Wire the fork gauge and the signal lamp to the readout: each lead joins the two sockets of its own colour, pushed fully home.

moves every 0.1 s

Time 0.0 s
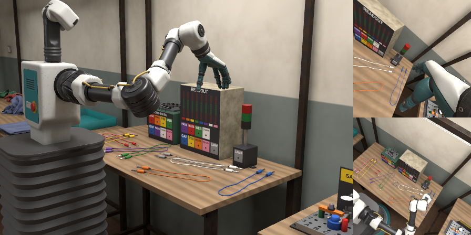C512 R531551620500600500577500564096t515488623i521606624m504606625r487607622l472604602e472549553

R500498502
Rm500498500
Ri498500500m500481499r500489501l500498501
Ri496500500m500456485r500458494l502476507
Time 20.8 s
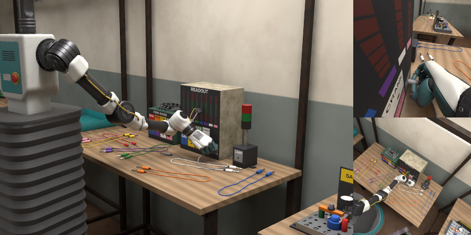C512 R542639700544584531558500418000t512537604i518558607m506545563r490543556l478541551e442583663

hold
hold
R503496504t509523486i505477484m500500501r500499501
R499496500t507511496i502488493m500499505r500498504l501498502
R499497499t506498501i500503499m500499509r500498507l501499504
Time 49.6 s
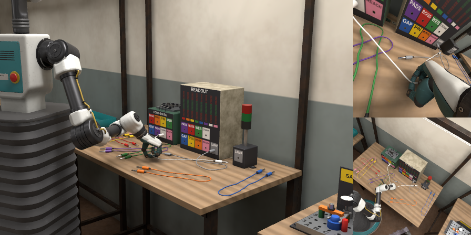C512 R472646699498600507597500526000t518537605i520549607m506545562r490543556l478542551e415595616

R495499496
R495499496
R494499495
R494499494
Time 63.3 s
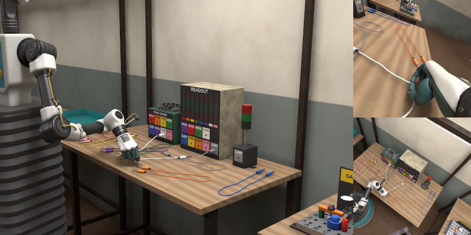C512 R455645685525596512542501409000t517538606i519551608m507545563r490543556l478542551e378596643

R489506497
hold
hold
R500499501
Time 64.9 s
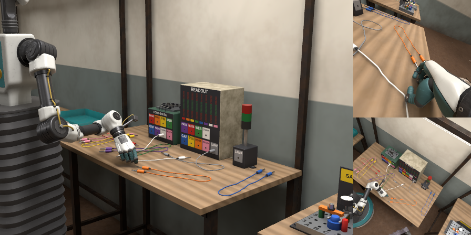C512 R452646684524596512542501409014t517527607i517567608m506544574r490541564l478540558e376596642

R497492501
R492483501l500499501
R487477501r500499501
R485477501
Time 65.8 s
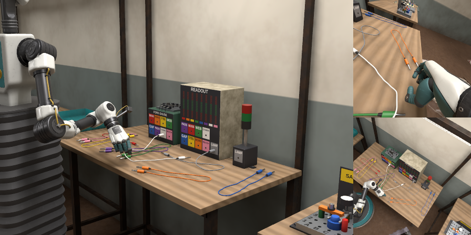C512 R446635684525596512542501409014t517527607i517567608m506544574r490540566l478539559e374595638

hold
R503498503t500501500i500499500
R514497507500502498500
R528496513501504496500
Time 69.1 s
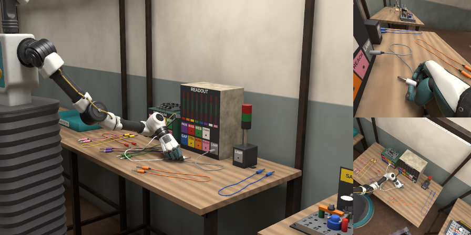C512 R506648700545589509521499402008t517531607i518565608m506544574r490540566l478539559e408589687

R497502502t500502500
Rt500502500
Rt500499499i500497500
Rt500497500i499499501
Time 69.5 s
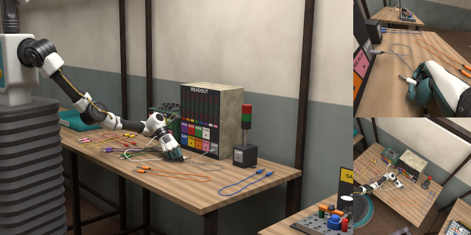C512 R506648700545589509521499402007t517533606i518566607m506544574r490540566l478539559e408589687

Rt500502500i499500500
hold
hold
Rt500502500i500501501
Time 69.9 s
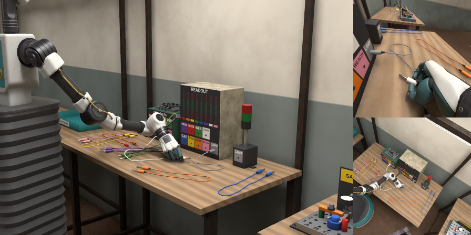C512 R506648700545589509521499402005t517535606i518566607m506544574r490540566l478539559e408589687

hold
Rt500498500
Rt500501498i500495499m500500498r500500499l501500499
Rt501506496i501491497m501500497r500500497l501500497
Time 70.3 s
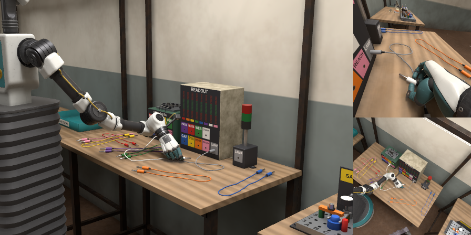C512 R506648701545589509521500402006t517535606i518566607m506544574r490540566l478539559e408589687

Rt501510494i501488495m501500497
Rm500500497r500500497l501500497
Ri501492497m500500497r500500497
Rm500500497r500500497l501501498
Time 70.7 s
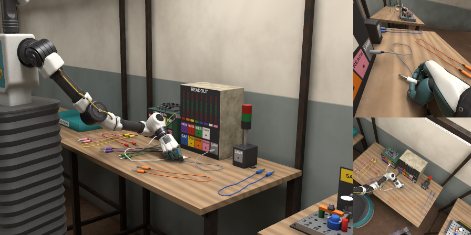C512 R506648700545589509521500402000t518538604i518562605m506544570r490540562l479539556e408589687

Rt501508496i501491497m500500497r500500497l500500498
Rm500500497r500500497l500500498
Rt501506497i501492497m500500499r500500499l500500499
R497500501t501500500i501497500m500500503r500500502l500500502
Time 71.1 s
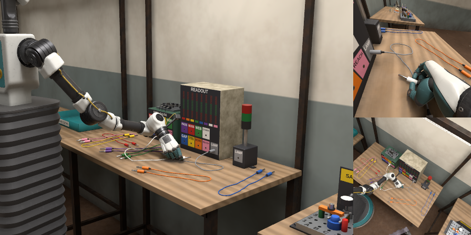C512 R506648700545589509521500402000t517538604i518562606m506544566r491540559l479539553e408589687

Rt500492502i500503501m500500506r500500504l500500504
Rt500489503i499505502m500500506r500499504
R498499501t499489503i498506502m500500505r500500502l500500502
Rt499495500r500500502l500500502
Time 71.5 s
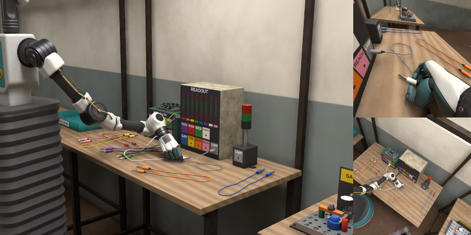C512 R506648701545589510521500402009t518529607i518564606m506544572r491539563l479539557e408589687

Rt500499499i499505502
R498499499l500500502
R498498498i499505502r499501501
R498496498i499504502
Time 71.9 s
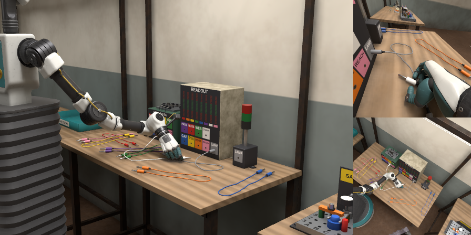C512 R506648701545589510521500402014t517527606i517567607m506544574r490539565l479539559e407589687

R495490499r500501501
R489481501
R485475503i500498499r500500501
R483475503
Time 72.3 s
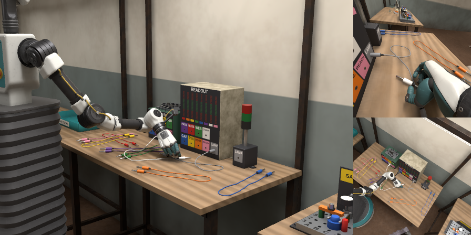C512 R502642701545589510521500402015t517527606i517570609m506544574r490540566l478539559e405591682

R487482502i501497499
R493491501
Ri500499500
hold
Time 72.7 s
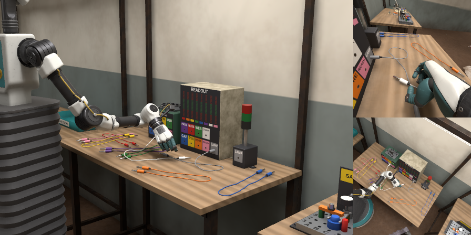C512 R499637702545589510521500402014t517527606i518567608m506544574r490540566l478539559e404592679

hold
R496498503499493502500t500501500i500498500
R492497506498485505500t500505499i501495498m500500498r500500498l501500499
R488496508497477508500t500502500i500498499m500500499r500500499l501500500
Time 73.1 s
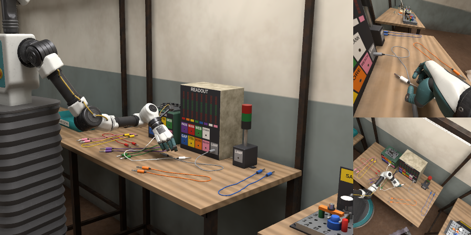C512 R498637703540591513531499405011t517528606i518565607m506544574r490540566l479539559e403593677

R486495510495471510500t500499500i500501500m500500501r500500501
R484495511493467511500t500498501m500500501r500500501l500500501
R484495512492466511500
R484496513491466510500
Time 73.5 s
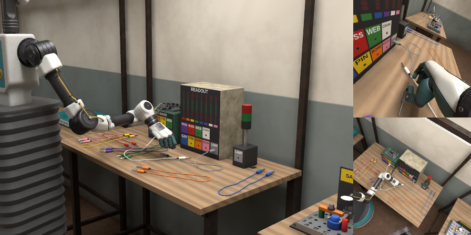C512 R492636707522596518565499424011t517528606i518566607m507544574r490540566l479539560e400594667

R484495513490467508500
R484496513489467506500
R484496513488466505500
R484496513488466504500
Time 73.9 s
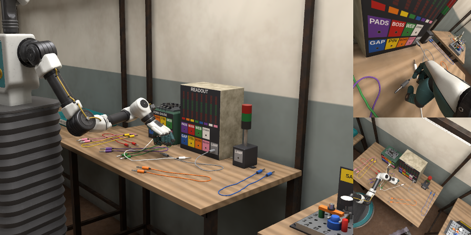C512 R484635713503600507595499469012t517528607i518566607m507544574r490540566l479539560e399594663

R484495513487467503500
R484496514487467501500
R483496514487466499500
R483496514487466497500
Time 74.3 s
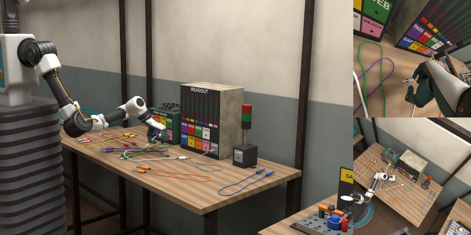C512 R478634718502599489599500517012t517528607i518566607m507544574r490540566l479539560e396596662

R483496514488466496500
R484496514489467495500
R484496514489467493500
R483496513490467492500
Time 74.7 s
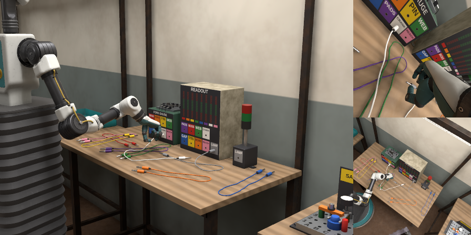C512 R472633722516596477582499557012t517528607i518566607m507544574r490540566l479539560e391598660

R483496513491467491500
R483497513492466490500
R483497514494467489500
R483496513495467488500
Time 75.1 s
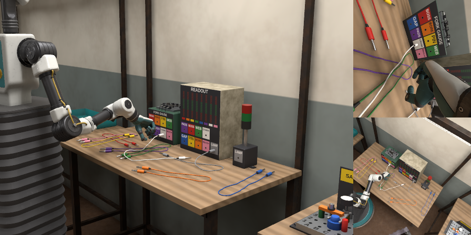C512 R466631729543588481541500591012t517528607i518566607m507544574r490540566l479539560e385599656

R483496513496468488500
R486497511498472489500
R488497509499477491500
R492498507500483494500
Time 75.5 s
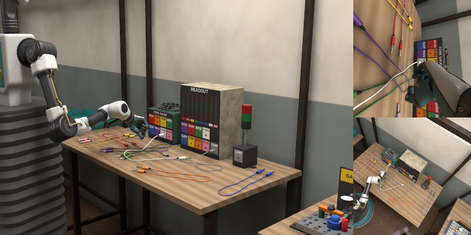C512 R460630734561579499502500600012t517528607i518566607m507544574r490540566l479539560e383597649

R494498505500488496500
R497499503500494498500
hold
hold
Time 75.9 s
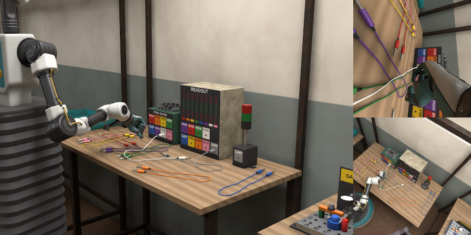C512 R459630735564577506491500600012t517528607i518566607m507544574r490540566l479539560e383596647

hold
B500498500
B500493500
B500485500
B500477500
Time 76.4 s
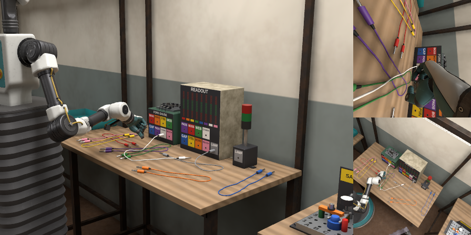C512 R461629734564576506491500600012t517528607i518566607m507544574r490540566l479539560e386596645

B500469499
B499463499
B499459499
B499455500
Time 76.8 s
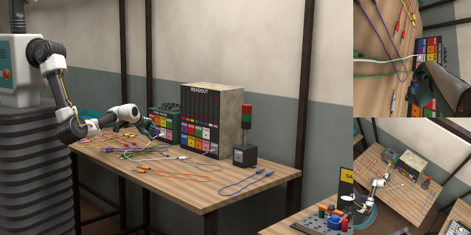C512 R474630724564577506491500600012t517528607i518566607m507544574r490540566l479539560e398596636

B500452500
B500452499
B499453499
B499456499
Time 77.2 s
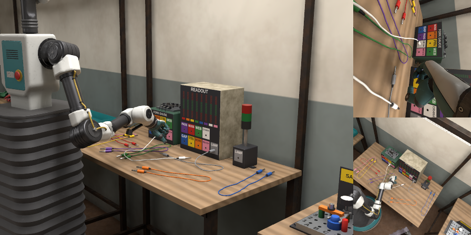C512 R491630712564577505492500600012t517528607i518566607m507544574r490540566l479539560e414596624

B499458499
B500463499
B500469500
B500476500
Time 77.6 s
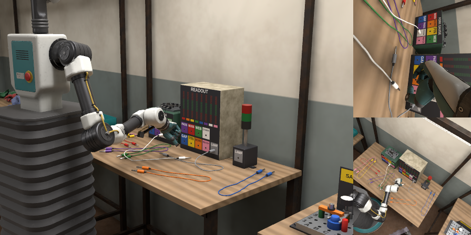C512 R503630701564577505492500600012t517528607i518566607m507544574r490540566l479539560e427597614

B499483500
B500492500
hold
hold
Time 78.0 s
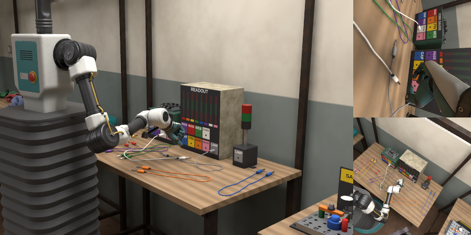C512 R507630699564577505492500600012t517528607i518566607m507544574r490540566l479539560e430597612

hold
hold
hold
hold
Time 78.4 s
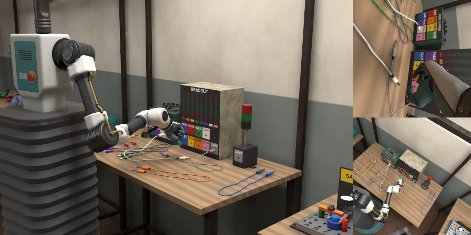C512 R507630699564577505492500600012t517528607i518566607m507544574r490540566l479539560e431596611

hold
hold
R499501501
R501511502500499500500
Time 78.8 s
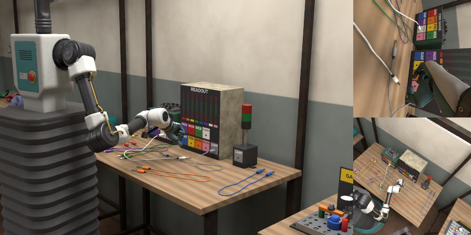C512 R507630699564577505492500600012t517528607i518566607m507544574r490540566l479539560e431596611

R503524503
R503532503500499500500
R501533502500499500500
R500526501
